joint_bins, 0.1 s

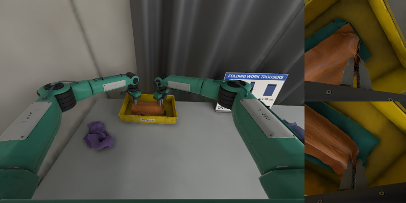R joints 88 14 -102 64 -86 78 6, 714 -64 83, -1 0 -100, 69 -72 0, 4. L joints 87 21 -100 65 92 -79 -3, 727 133 86, -1 0 -100, 73 68 0, 7. Torso joints 632. Base. Head 0 42. Camera 141 0 630, 74 0 -67, 0 -100 0

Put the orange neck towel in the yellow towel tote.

125 125 128 121 128 127 124 1 125 125 128 120 128 129 123 17 128 128 128 128 128 128
